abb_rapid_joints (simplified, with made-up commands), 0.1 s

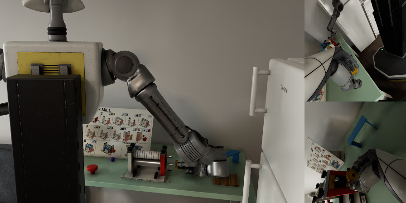R joints -13 39 15 68 121 -68 9, 389 -487 63, 25 97 -2, 84 -22 -50, 33, tips 15 26 134, 26 75 135, 7 75 135, -11 47 60. L joints 17 52 -40 123 81 -74 -58, 405 198 134, 0 0 -100, 34 94 0, 36, tips 14 -25 134, 26 -77 136, 6 -77 135, -11 -43 71. Torso joints 924. Base. Camera -1052 -299 707, 98 -3 -21, -3 -100 1
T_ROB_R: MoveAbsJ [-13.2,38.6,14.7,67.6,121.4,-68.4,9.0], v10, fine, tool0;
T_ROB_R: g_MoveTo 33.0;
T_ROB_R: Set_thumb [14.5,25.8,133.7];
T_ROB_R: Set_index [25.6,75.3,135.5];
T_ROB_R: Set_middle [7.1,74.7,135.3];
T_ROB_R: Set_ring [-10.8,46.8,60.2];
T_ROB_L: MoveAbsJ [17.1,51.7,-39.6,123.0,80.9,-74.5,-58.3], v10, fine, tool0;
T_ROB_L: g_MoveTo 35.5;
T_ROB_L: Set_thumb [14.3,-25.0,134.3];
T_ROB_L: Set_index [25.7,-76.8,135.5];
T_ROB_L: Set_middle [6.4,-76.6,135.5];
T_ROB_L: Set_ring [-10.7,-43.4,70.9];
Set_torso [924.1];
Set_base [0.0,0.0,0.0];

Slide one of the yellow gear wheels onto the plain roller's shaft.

T_ROB_R: MoveAbsJ [-14.5,38.3,14.6,69.9,121.0,-66.2,10.0], v100, fine, tool0;
T_ROB_R: g_MoveTo 17.8;
T_ROB_R: Set_thumb [12.5,44.8,128.7];
T_ROB_R: Set_index [24.3,65.2,133.2];
T_ROB_R: Set_middle [6.8,66.6,132.8];
T_ROB_R: Set_ring [-10.8,46.2,60.5];
T_ROB_L: g_MoveTo 35.7;
T_ROB_L: Set_thumb [14.7,-25.1,134.4];
T_ROB_L: Set_ring [-10.7,-43.9,70.3];
